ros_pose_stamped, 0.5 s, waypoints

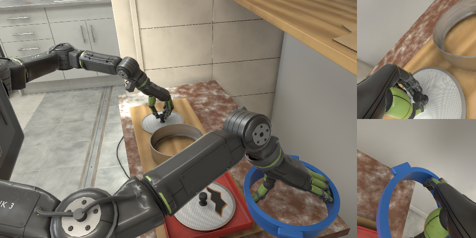R 696 -291 127, -5 1 -100, 98 -18 -5, 96, tips 11 -14 119, 21 130 107, 3 131 108, -12 132 104, -30 124 84. L 541 270 42, 0 1 -100, -97 25 0, 15, tips 15 -32 124, 21 -62 126, 4 -62 126, -12 -56 122, -27 -58 109. Base. Camera 395 -653 612, 19 82 -54, 97 -26 -5
right_pose: {position: {x: 0.6964, y: -0.2913, z: 0.1268}, orientation: {x: -0.767, y: -0.642, z: 0.018, w: 0.018}}
right_gripper: {position: 0.0960}
right_thumb: {thumb_x: 0.0109, thumb_y: -0.0144, thumb_z: 0.1191}
right_index: {index_x: 0.0215, index_y: 0.1298, index_z: 0.1068}
right_middle: {middle_x: 0.0028, middle_y: 0.1311, middle_z: 0.1081}
right_ring: {ring_x: -0.0120, ring_y: 0.1323, ring_z: 0.1035}
right_little: {little_x: -0.0304, little_y: 0.1241, little_z: 0.0841}
left_pose: {position: {x: 0.5410, y: 0.2698, z: 0.0424}, orientation: {x: -0.613, y: 0.790, z: 0.003, w: 0.004}}
left_gripper: {position: 0.0152}
left_thumb: {thumb_x: 0.0152, thumb_y: -0.0320, thumb_z: 0.1244}
left_index: {index_x: 0.0212, index_y: -0.0621, index_z: 0.1255}
left_middle: {middle_x: 0.0042, middle_y: -0.0621, middle_z: 0.1259}
left_ring: {ring_x: -0.0125, ring_y: -0.0563, ring_z: 0.1218}
left_little: {little_x: -0.0274, little_y: -0.0579, little_z: 0.1094}
base: {forward: 0.0000, left: 0.0000, turn_left: 0.000}

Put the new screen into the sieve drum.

right_pose: {position: {x: 0.6963, y: -0.2912, z: 0.1273}, orientation: {x: -0.767, y: -0.642, z: 0.018, w: 0.019}}
right_thumb: {thumb_x: 0.0243, thumb_y: -0.0573, thumb_z: 0.0801}
right_index: {index_x: 0.0214, index_y: 0.1296, index_z: 0.1069}
right_middle: {middle_x: 0.0079, middle_y: 0.1455, middle_z: 0.0963}
right_ring: {ring_x: -0.0160, ring_y: 0.1423, ring_z: 0.0955}
right_little: {little_x: -0.0354, little_y: 0.1327, little_z: 0.0680}
left_pose: {position: {x: 0.5408, y: 0.2699, z: 0.0698}, orientation: {x: -0.612, y: 0.790, z: 0.003, w: 0.004}}
left_gripper: {position: 0.0000}
left_thumb: {thumb_x: 0.0159, thumb_y: -0.0407, thumb_z: 0.1220}
left_index: {index_x: 0.0208, index_y: -0.0573, index_z: 0.1243}
left_middle: {middle_x: 0.0045, middle_y: -0.0585, middle_z: 0.1247}
left_ring: {ring_x: -0.0125, ring_y: -0.0563, ring_z: 0.1219}
left_little: {little_x: -0.0274, little_y: -0.0578, little_z: 0.1095}
base: {forward: 0.0001, left: 0.0000, turn_left: 0.000}
